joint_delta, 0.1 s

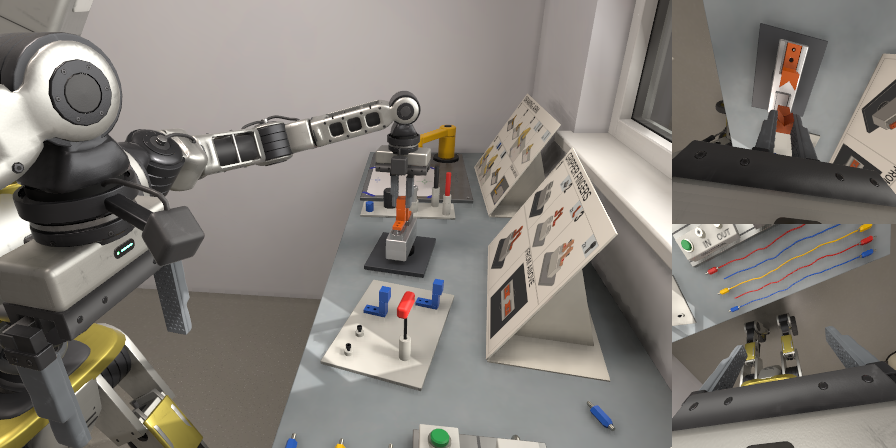R joints 119 47 -83 118 -58 104 -103, 320 -159 328, 0 0 -100, 0 -100 0, 110. L joints 52 75 -33 67 73 -104 73, 397 594 160, 0 0 -100, 100 -5 0, 19. Torso joints 355. Base. Camera 564 -375 577, -29 85 -43, 95 30 -4

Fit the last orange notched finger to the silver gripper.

L499501500473494509477481 B500500500
